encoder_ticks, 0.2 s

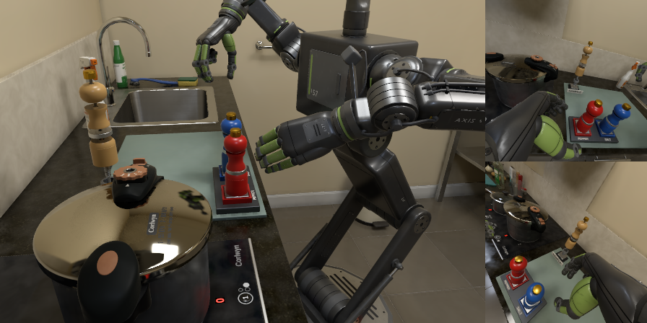R joints 143 35 -109 120 99 -62 84, 397 -37 280, -1 20 -98, 99 12 1, 44, tips 15 17 124, 23 77 125, 6 77 125, -10 40 66, -21 39 59. L joints 35 96 -29 123 127 -41 28, 389 243 199, -10 -75 -65, -99 11 3, 70, tips 15 -4 125, 21 -89 125, 4 -89 126, -13 -90 122, -27 -90 109. Torso joints 429. Base. Camera 747 791 487, -40 -80 -44, -89 45 0
3679,2441,809,3418,3169,1342,3001,44,15,17,124,23,77,125,6,77,125,-10,40,66,-21,39,59,2441,3143,1715,3443,3496,1587,2365,70,15,-4,125,21,-89,125,4,-89,126,-13,-90,122,-27,-90,109,429,0,0,2048

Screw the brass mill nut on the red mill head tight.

3678,2440,809,3417,3169,1342,3001,45,15,17,124,23,77,125,6,77,125,-10,40,65,-21,40,60,2469,3194,1699,3447,3550,1575,2326,70,15,-4,125,21,-90,125,4,-89,126,-12,-89,122,-27,-92,109,429,0,0,2048
